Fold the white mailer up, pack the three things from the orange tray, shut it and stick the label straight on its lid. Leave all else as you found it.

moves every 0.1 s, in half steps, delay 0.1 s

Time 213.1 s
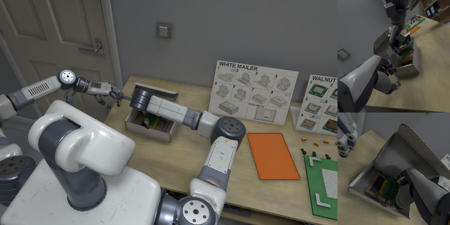C546 R482703438500600499534501594043t515508624i515586626m506545563r490543556l478541551e549658377 L439696449537593503408538492030t515476624i521431626m504430625r487430622l473428609e345654387

R503556512
R502542503
R500524500
R502512499
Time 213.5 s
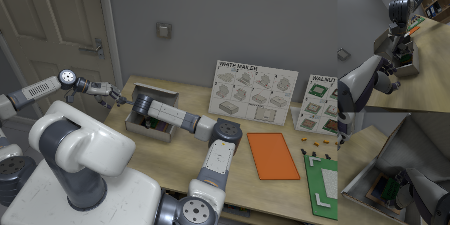C546 R482712441500600499533501594043t515508624i515586626m506545563r490543556l478541551e547663376 L439696449538593503408538492030t515476624i521431626m504430625r487430622l473428609e345654387

Rt501506500i500494500
Rt500501500i500499500
Rt500498500i500502500
Rt500496500i500504500
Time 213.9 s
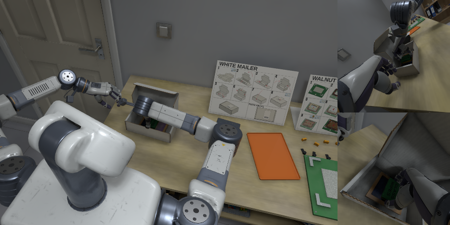C546 R483713441500600500533500594045t516507624i515588626m506545563r490543556l478541551e547664376 L439696449538593503408538492030t515476624i521431626m504430625r487430622l473428609e345654387

hold
hold
Rt500498500m500499505r500498503l501498502
Rm500499506r500498506l500498505
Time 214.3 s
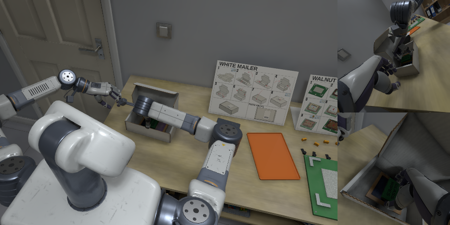C546 R483713441500600500533500594049t516504624i515591626m506545563r490543556l478541551e547664376 L439696449538593503408538492030t515476624i521431626m504430625r487430622l473428609e345654387

Rm500500507r500498506l500499504
Rm500500506r500500503l500500503
Rm500500505r500500502l501500502
Rr500500502
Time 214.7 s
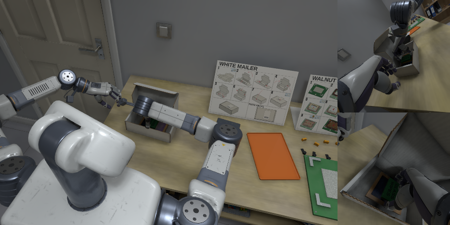C546 R483713441500600500533500594050t516503624i515591626m506544572r490540562l478539556e547664376 L439696449538593503408538492030t515476624i521431626m504430625r487430622l473428609e345654387

Rm500500502l500500502
R500496500502500499500r500500502l500500502 L500500500499502498500
R499472498506500498500r500500502 L506500501499508487500
R497448492510500496500t499497500i500504500r500500502l500500502 L509502504499514472500
R493430478514502496500 L513504506498518463500
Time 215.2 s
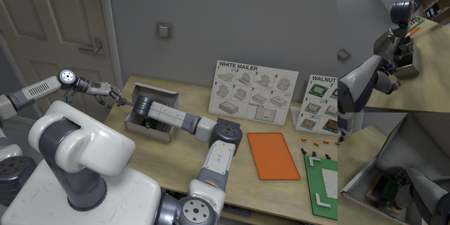C546 R482711441500600501533499594050t516503624i515591626m506544574r490540565l478539558e548663376 L439696449540592502409540493030t515476624i521431626m504430625r487430622l473428609e346655388

R488428463517502494500e508466505 L513504506498520463500e533566510
R484436437513500494500t500499500l501500500e507470503 L516504506498522463500e542576511
R481446422508500495500t500493500i500506500e504476502 L517506504498520463500e547576510
R481442425503500498500t500490499i500509499e498478504 L519510504498520463500e554572511
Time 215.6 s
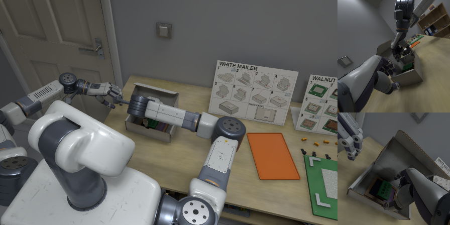C546 R481698434504599511534488593054t515500624i515594626m506544574r490540566l478539560e549657377 L443696450561579494421561504030t515476624i521431626m504430625r487430622l473428609e351667389

R482430445502500499500e494462509 L524514501498518468500e559566510
R486414471e492424510 L532528494500512481500e553560504
R489398490e493386507 L540540489e542556495
R492394503i500501500e494364499 L533544489e531546490
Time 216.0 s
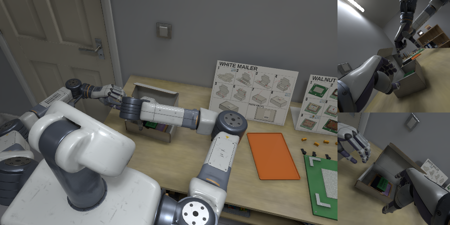C546 R477685423505599514534486593068t515490624i515603625m506544574r490540566l479539559e548649378 L448698449575565486437576512030t515476624i521431626m504430625r487430622l473428609e362680391

R492398510e491366489 L522538491
R498414527e492404488 L511530495
R505438544498500501500e495450492 L504524500
R513464572497500502500 L503522501
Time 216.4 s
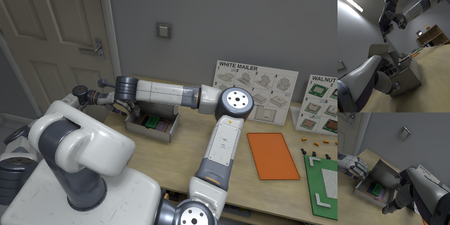C546 R476664426505599513534486593068t515490623i515603625m506544574r490540566l479539559e547624377 L453706447575565486437576512030t515476624i521431626m504430625r487430622l473428609e367688389

R517484591497500502500 L503520501
R520498603497500502500 L502516499498500501500m500501500
R521504600 L500512500498500501500
R516506570 Li500503499m500503499
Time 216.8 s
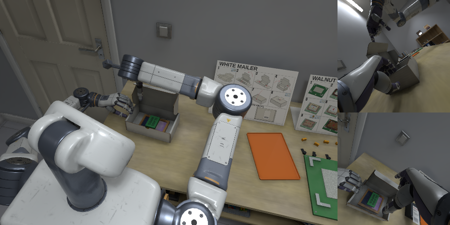C546 R479660443504599510534489593068t515490623i515603625m506544574r490540566l479539559e543625378 L453708448576564486437577512033t515476624i521428626m504428626r487430622l473428609e368688389

R508504531500500500500 Lm500504499
R502502506 Li500505499m500505499
L502510499
Li500505500m500505499
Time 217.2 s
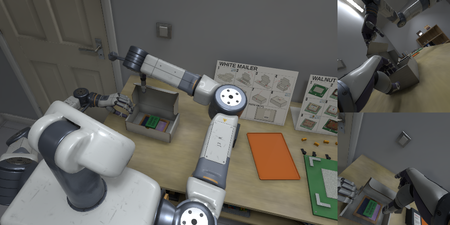C546 R481660449503599510534490594068t515490623i515603625m506544574r490540566l479539559e542626379 L453708448576564486438577512033t515476624i521428625m504428625r487430622l473428609e368689389

Lm500505499
Li500505500m500506499
R501504502 Li499506499
Re499492498
Lm501506499
Li500506499m501506499
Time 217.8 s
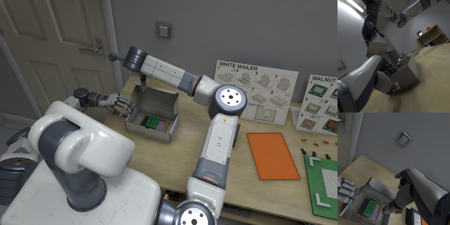C546 R481661449504599510534489593068t515490623i515603625m506544574r490540566l479539559e542625379 L453708448576563485438577512031t515476624i521430625m504429625r487430622l473428609e368689389

hold
Lm500507499
Ri501502500m500500501
Rt500499500i503502500m500501512
Ri506502500m499510532 Li500506499
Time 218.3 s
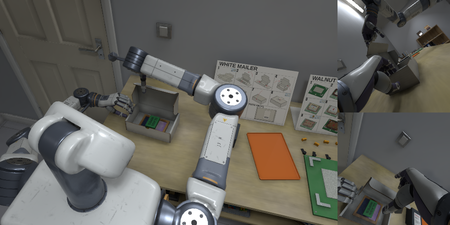C546 R481661449504599510534489593069t515490623i515603625m506543575r490540566l479539559e542625379 L453708448576563486438577512031t515476624i521430625m504430626r487430622l473428609e368689389

Rt500498500i507502500m499539547
Ri506501500m500559538 Lm500506498
Ri503501500m501545518
Rm501526502 Lm500506498
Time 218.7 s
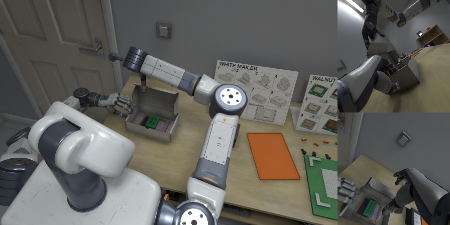C546 R481661449504599510534489593094t515488623i523605624m505588626r490540566l479539559e542625379 L453708448576563486438577512030t515476624i521431625m504431626r487430622l473428609e368689389

Rm501511499
hold
R500506504t500511502i500488501m500488500 L500510500
R500514504497500499500m500488500 L500502500
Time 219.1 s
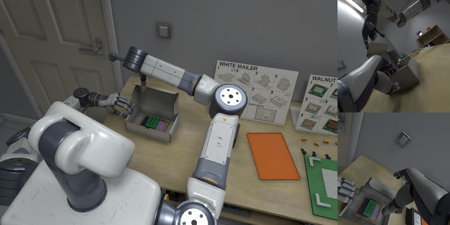C546 R481661449504599510534489593096t515488623i524605625m506605625r490540566l479539559e542625379 L453708448576563486438577512030t515476624i521431625m504431625r487430622l473428609e368689389

R500522504494500502500t500515501i500488500m500489500 L499498503499502503500
R500524504494500502500t500502500i500501500m500500499 L498498504499508503500i500504500
R499524503495500503500t501512501i500496501m500494500r500500498l500500499 L496500505499514503500
R499524503495500503500t500502500i500496500m500496500r499500500l500500501 L494502506501516502500i500502500m500503499
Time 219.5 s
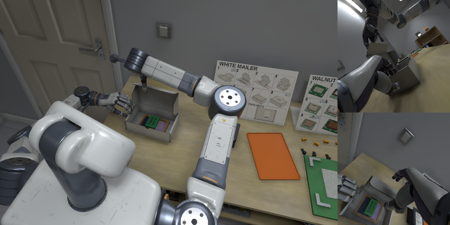C546 R481665450503600507534493594077t515502625i523594626m506592625r490540566l479539559e542628379 L453707448574564482438577515028t515476624i521433625m504433625r487430622l473428609e370688391

R501524502494500502500t500501499i500497499r500500501 L496506505500512500500
R501524502494500502500t500498499i500499499r500500501l500500501 L498512504i500501499m500502499
R499524503t500501500i500499500m500497500 L498516501
R499526503495500503500t500514500i500492500m500492499r500500497l500500498 L498520501i500501499m500502499
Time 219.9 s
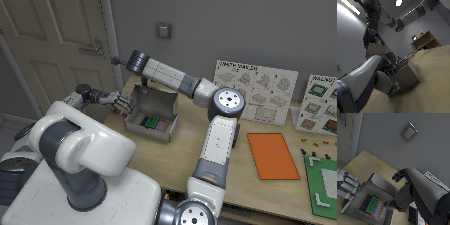C546 R481669450501600503534497594070t515504625i523590625m506589625r490540566l479539560e542630380 L453707448574564478439577518029t515476624i521431625m504432625r487430622l473428609e373687393

R500524500494500502500t500504500i500497500m500498500r500500499l500500499 L500522500
R497522492t500498499i500501500m500503500r500500501 Lm501504499
R492522479l500500501 Li500505499
R486522466502500499500r500500501 Li500506499
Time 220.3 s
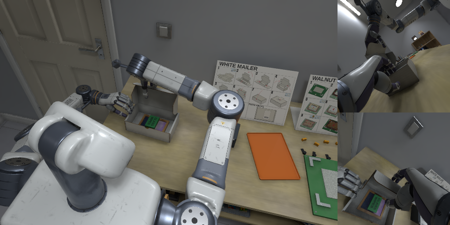C546 R481673448500600501534499594064t515508624i523587625m506587625r490540566l478539559e542632380 L453708448574563478440578519033t515476624i521428625m504428625r487430622l473428609e374687393

R483524454504500500500 Li500507499m500507499
R480528446e508504497
R479532445498500501500m500499500 Li500508499
R479536445488500503500 Lm500508499
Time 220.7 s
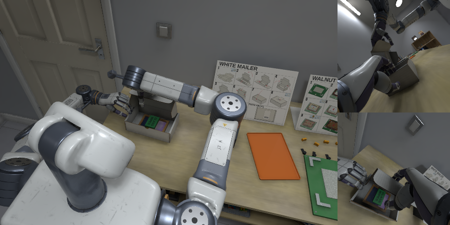C546 R477678439501600503534496594069t515505624i523590625m506590625r490540566l478539560e544634380 L453708448574563478440578519032t515476624i521428625m504429625r487430622l473428609e374687393

R484538456482500505500 Li500508499
R488538470480500506500i500498500 Li499509499m500508499
R495538489483500506500m500499501 Lm500508499
R502536511489500505500 Li499509499m500508499
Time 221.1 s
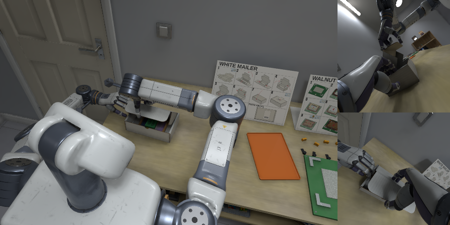C546 R474685430498600493534507594068t515505624i523588625m506589625r490540566l478539560e545638380 L453708448575563478440578519031t515476624i521429626m504430626r487430622l473428609e374688393

R507534522498500501500i501500500 Lm500508499
R507534522513500494500 Li500509498
R505534516522500491500
R504536514527500490500t500503501m500499500 Li500509498m500508498
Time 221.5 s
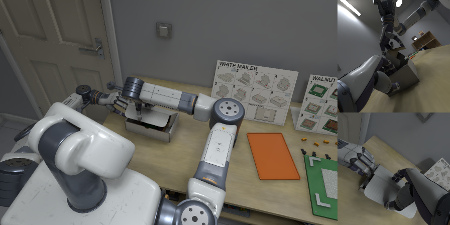C546 R475690433500600500534500594070t515503624i524587625m506589626r490540566l478539560e545641380 L453708448575563478440578519031t515476624i521430626m504430626r487430622l473428609e374688393

R505536516523500492500e498508501
R507534519516500495500t500504501 Li500509498
R507530522510500496500t500505500 Lm501508498
R508528523505500497500i499501500
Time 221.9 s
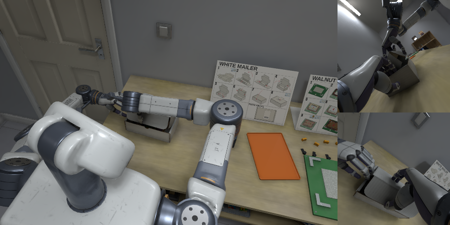C546 R476695436504599511534488593070t515502624i524588625m506588625r490540566l478539560e545642380 L453708448575563478440578519030t515476624i521431626m504431626r487430622l473428609e374687393

R507522519t500506500m501500500
hold
Rt500507501
R503508508t500507501
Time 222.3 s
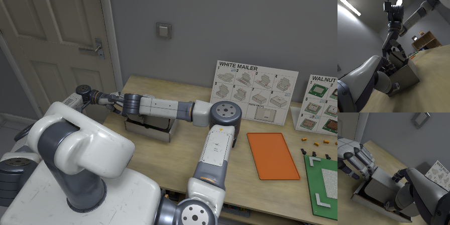C546 R477697438505599513534486593070t515503624i523588625m507588625r490540566l478539560e544643380 L453708448575563478440578519030t515476624i521431626m504431626r487430622l473428609e374687393

Rt500507501 Lm500507498
Rt500507500 Li499508497
Rt500507500m499500500
hold
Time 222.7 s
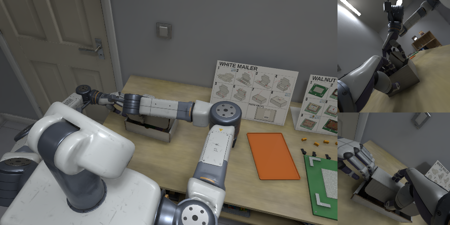C546 R477697438505599513534486593069t515505624i523588625m507588625r490540566l478539560e544643380 L453708448575563478440578519030t515476624i521431625m504431625r487430622l473428609e374687393

Lm500507498
hold
R500512504502500499500i501500500 Li500508499
R498520504503500498500t500506500 L501522502
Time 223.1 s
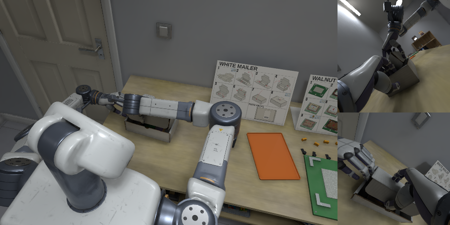C546 R477697438505599513534486593068t515505624i523589625m506588625r490540566l478539560e544644380 L453708448575563478440578519030t515476624i521431625m504431625r487430622l473428609e374687393

R497524502498500501500
R498524504489500505500t500504501i500501501m500501501
R498522501478500507500i500501501
R497526499472498508500t501504500
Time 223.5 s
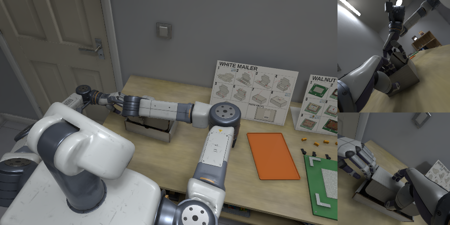C546 R476699437504599512534487593073t514504625i523590625m506592625r490540566l478539560e544645380 L453708448575563478440578519030t515476624i521430625m504430625r487430622l473428609e374687394

R499530498464498511500t501503500i501500500m501499501 L501522502
R500536500459500514500t501506500i500496500m501495500r500500499l501500499e500512500 Lm501508498
R499540498464500511500t501506500m501493501r500500497l501500498 Le498498501
Rt501507501i500493501m500491502l501500497
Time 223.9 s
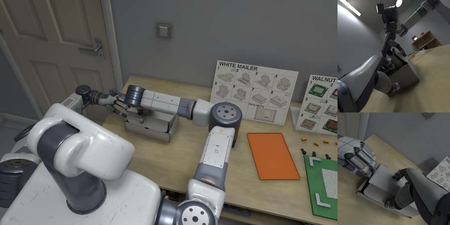C546 R476698437498600497534503594075t515505625i523593625m506596623r490540566l479539559e544645380 L453708448575563479440578519031t515476624i521430625m504430625r487430622l473428609e374688394

R498546497482498505500t501509500i500492501m500490502r500500497
Rt501509500r500500497l500500497 Li500509499
Rr500500497
Rr500500497l501501498
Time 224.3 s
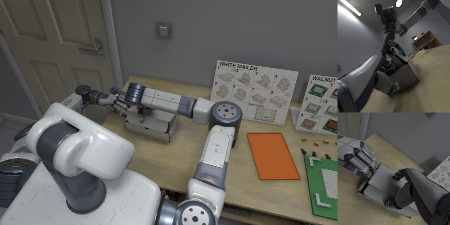C546 R476697437497600496534505594074t515506625i523593625m505596623r490540561l479539555e544643380 L453708448575563478440578519030t515476624i521430626m504431625r487430622l473428609e374687394

Rt501507500m501491502r500500497l501501498
R499540498483498504500t501505500i500494501m501492502l500501498 Li500510498
R499528498488500503500r500501498
R500516500494500502500t500504500m501493502l500501499
R499506503498500501500r499502500l500501500 Li499510497
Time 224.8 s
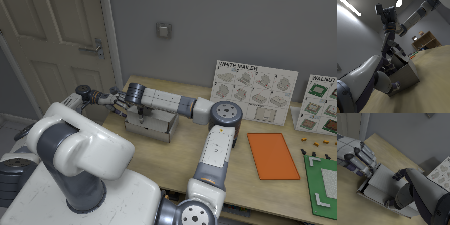C546 R476697437498600497534504594074t515505625i523593625m506596624r490541558l479540553e544643380 L452708448575563478440578519030t515476624i522430626m505431625r487430622l473428609e374687394

R499500503500500500500t501511500i500492501m500490501l500500501
R498498501502500499500t501522498i500487500m500485499
R498498501505498497500t501523499m500486499
R498502501507498496500t501523498i500488500m500487499 Lm499508498
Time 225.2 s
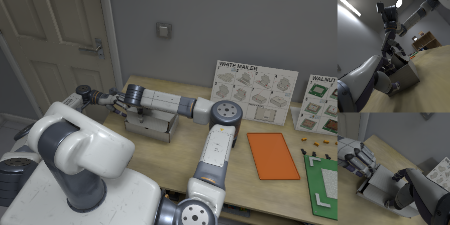C546 R476696436499600499534501594067t515507625i523588626m506591625r490542559l478541553e544643380 L453708448575563478440578519030t515476624i521431625m505430625r487430622l473428609e374687394

R500502500508500497500t502522497i499486499m500485499l501500499
R499502498506500498500t501515498i499489499m500488499
R500502500507500496500t501507499i500493499m500492499l501500500
R498502501507500496500t500501500i500498500m500496500r500499501l500500502 Li500509498
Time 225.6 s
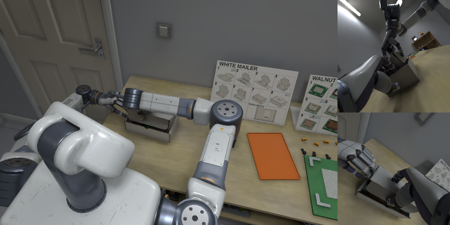C546 R475695436501600506534494594051t515517624i523581625m506584625r490542559l479541553e545642380 L453708448575563478440578519030t515476624i521431625m504431625r487430622l473428609e374687394

R498502501507500496500r500499502l500499502
R498500501508500497500
R500504500510500496500t500505499m500501500r500500502l501499502
R500512500513500494500t500504500m500499500
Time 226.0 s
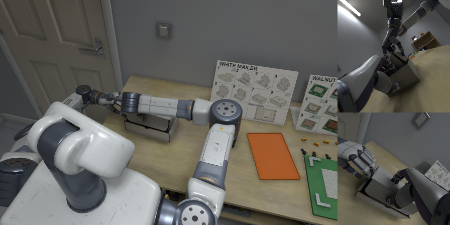C546 R475694435504599512533487593051t515514625i523580625m506581625r490541560l478540555e544641380 L453708448575563478440578519030t515476624i521431625m504431625r487430622l473428609e374687394

R499518498516500492500
R499524498517500494500m500499500
R499526498517500494500
R499526498516500495500
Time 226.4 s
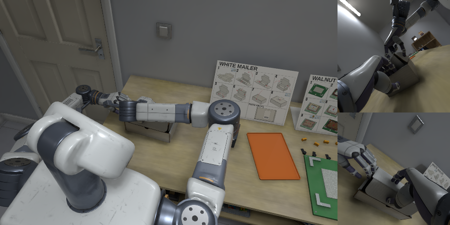C546 R475696434508597523532476591050t515515624i523580625m506581625r490541562l479539556e543643381 L452708448575563478440578519030t515476624i521431625m504431625r487430622l473428609e374687394

R500528500513500494500m500499500
Rt501502500i500498500 Lm501508498
Ri500496500m500496500
hold
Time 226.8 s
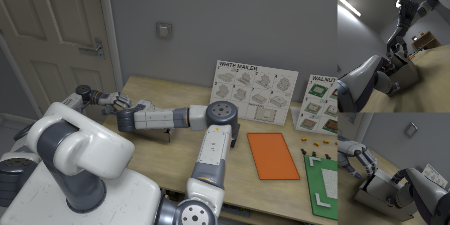C546 R474697433510595531531467589052t515516624i523582625m506583625r490541562l479539556e542644381 L452708448575563478440578519030t515476624i521431625m504431625r487430622l473428609e374687394

Rt501501500 Li499509498
Rr500500501
R503514508494500502500
R502506511491500501500
R503500512489498502500 Lm500508498
R502496515489498502500e503488498
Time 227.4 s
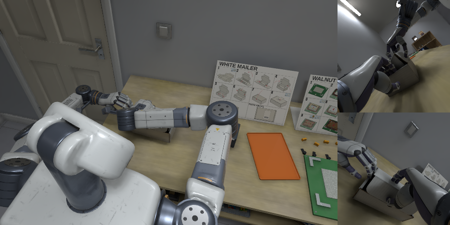C546 R474697433510595529532469590052t515515624i524581626m506582625r490541563l479539556e542644381 L453708448575563478440578519030t515476624i521431625m504430625r487430622l473428609e374687394

R504498517492498503500t501504500i500499500m500499500e508488497
R505502518494500502500t501508500i500497500m500497500
R506508517
R506512520496500500500t501509499
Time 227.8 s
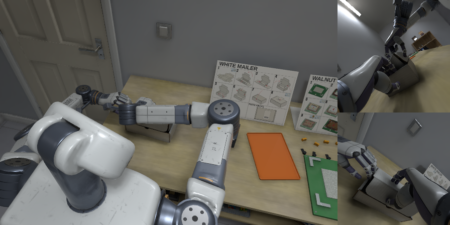C546 R475696434508597524531475592052t515513624i523579625m506580625r490541563l479539556e543642381 L453708448575563478440578519030t515476624i521431625m504431625r487430622l473428609e374687394

R505512516497500502500t501509499
R504512514
Ri500501500 Li500509499
Rr500500499
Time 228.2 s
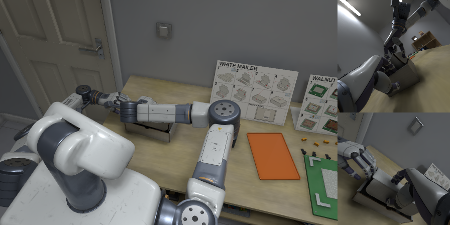C546 R475696436507597523531476592050t515513624i523577625m506579625r490541563l479539556e543642380 L453708448575563478440578519030t515476624i521431625m504431625r487430622l473428609e374687394

hold
hold
Li500510498
R503512508499500498500
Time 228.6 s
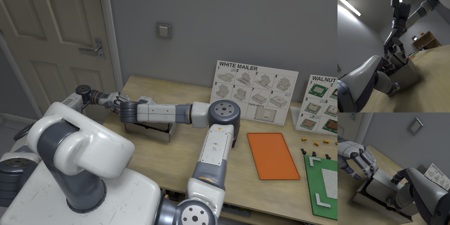C546 R475696436507597523531476592050t514513624i523577625m506579625r490541562l479539556e543642380 L453708448575563478440578519031t515476624i521430626m504430625r487430622l473428609e374687394

R502516506505500497500
R500520504510500496500 Li500510497
R500524504511502495500
R500524504511502495500l500501499
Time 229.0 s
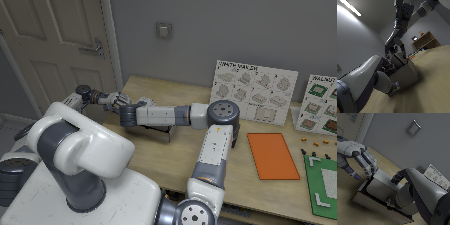C546 R475698436510595529530469590049t514514624i523577625m506579625r490541562l479539556e543643381 L453708448575563478440578519030t515476624i522431625m504431625r487430622l473428609e374687394

R502526503511500495500
R502524503510500496500
hold
Li499510498m500508497
